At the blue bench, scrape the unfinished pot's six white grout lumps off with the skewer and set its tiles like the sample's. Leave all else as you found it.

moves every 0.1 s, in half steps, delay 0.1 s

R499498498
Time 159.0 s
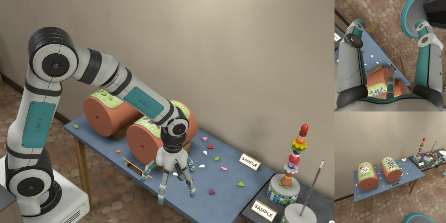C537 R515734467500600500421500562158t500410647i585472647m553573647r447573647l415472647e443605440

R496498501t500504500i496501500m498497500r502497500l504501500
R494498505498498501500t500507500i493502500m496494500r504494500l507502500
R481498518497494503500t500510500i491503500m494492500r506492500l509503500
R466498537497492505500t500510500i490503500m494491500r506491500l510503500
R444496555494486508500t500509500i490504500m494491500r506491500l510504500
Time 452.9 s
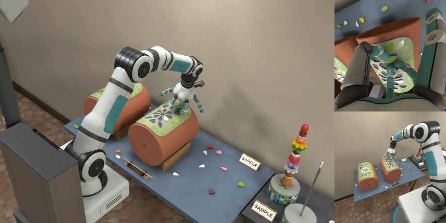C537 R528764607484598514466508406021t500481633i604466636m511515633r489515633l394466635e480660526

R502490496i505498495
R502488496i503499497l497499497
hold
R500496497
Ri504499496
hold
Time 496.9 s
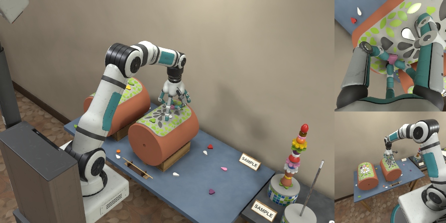C537 R520763607500600499420500560021t500482632i591466643m511515632r489515632l411471645e472658528

R499494496t500498500i500501500m501502500r499501500
Rr499501500
Rt500497500m502502500r498502500
hold
Rt500502500i522497486m500499501r501499501l476493484
R499494496t500505500m498497501r503497501
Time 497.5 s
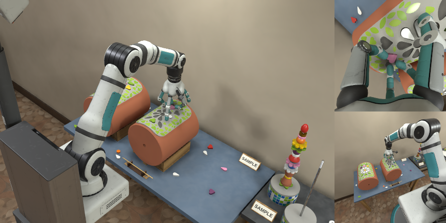C537 R520763607500600501421500561027t500478633i591466643m513517632r487517632l411471645e472657527

R498492494500502500500
Rt500505500i507499494m497496500r503496500
R500502497498500501500t500505500m497496500r503495499l498499498
R500508497t500505500m497496500r503495499
R500510497t500505500m497496500r503495500
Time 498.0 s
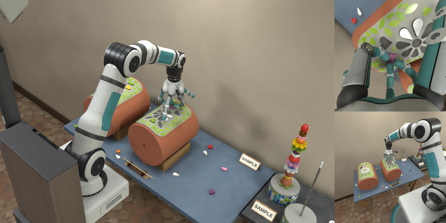C537 R520762607500600500421500561016t500485633i612463630m510513633r491513633l387464630e472657527

R500510497t500505500m497496500r503496500
R500512497t500505500m497496500r503496500
Rt500505500m497496500r503496500
Rt500504500m497496500r504496501
Rm496497501r504496503
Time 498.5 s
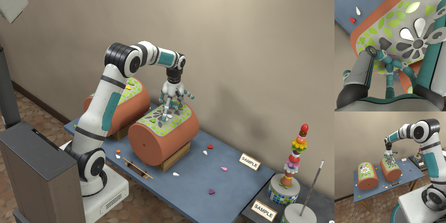C537 R519764607500600501421500561002t500493632i613463629m507508632r494506632l387464630e472658528

Rt500502500m495496501r504497502
Rt500498499m498501499r500502499
R502508493t500495499m500504499r498507498
R504502492t500492499m503508498r495511498
R511482485500502500500t500488500m505510500r495511500
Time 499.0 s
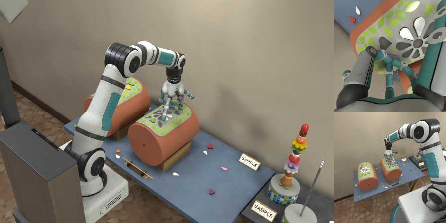C537 R519764607500600500421499561001t500492632i613463629m507507633r494505633l387464630e472658528

R522466471503506500500t500484501m508513500r494510501
R545472444503512503500t500487500m507510500r493509501
R564496420502516506500t500491500m506507500r494507500
R574524407499518506500
R571546407497516503500t500499500
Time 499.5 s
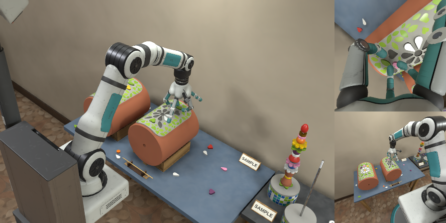C537 R529760597498600502426497567035t500473633i613463629m515521632r486520633l387464630e475654521

R565562409496512501500
R559570412496512501500
R555576413496512501500
R552580412497512500500
R549582415497510500500
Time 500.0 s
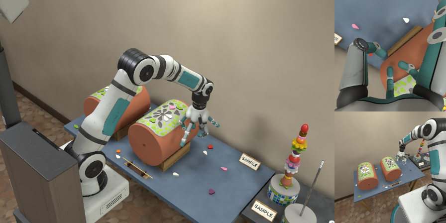C537 R546777573495600499435497576039t500472633i613463629m517522632r484522632l387464630e486658517

R547582416499510498500
R546582415500512497500
R545582413500512497500
R543580414501512494500
R541576418501512494500
